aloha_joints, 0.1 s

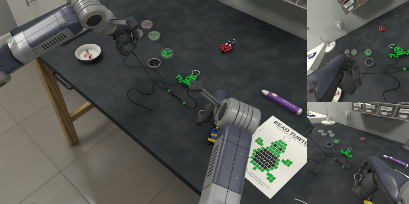R joints 21 42 -51 70 51 -56 16, 595 -16 34, -13 47 -87, 96 26 0, 10, tips 18 28 107, 18 64 108, 6 44 68, -10 41 61, -21 41 55. L joints 47 51 -62 86 25 -78 43, 595 277 86, 2 -8 -100, -94 -35 1, 0, tips 17 -41 106, 21 -50 108, 6 -45 63, -10 -43 56, -22 -42 51. Torso joints 513. Camera 130 -332 711, 45 49 -75, 71 -70 -4
[0.812, 0.884, -1.083, 1.504, 0.439, -1.367, 0.746, 0.00, 0.017, -0.041, 0.106, 0.021, -0.050, 0.108, 0.006, -0.045, 0.063, -0.010, -0.043, 0.056, -0.022, -0.042, 0.051, 0.371, 0.735, -0.889, 1.214, 0.883, -0.974, 0.281, 0.11, 0.018, 0.028, 0.107, 0.018, 0.064, 0.108, 0.006, 0.044, 0.068, -0.010, 0.041, 0.061, -0.021, 0.041, 0.055, 0.513]

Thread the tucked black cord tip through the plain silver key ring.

[0.812, 0.930, -1.036, 1.521, 0.595, -1.358, 0.632, 0.01, 0.018, -0.046, 0.104, 0.021, -0.046, 0.105, 0.006, -0.045, 0.063, -0.010, -0.043, 0.056, -0.021, -0.042, 0.051, 0.331, 0.781, -0.866, 1.108, 0.947, -0.935, 0.223, 0.00, 0.018, 0.030, 0.105, 0.019, 0.059, 0.106, 0.006, 0.044, 0.068, -0.010, 0.041, 0.060, -0.021, 0.041, 0.054, 0.513]
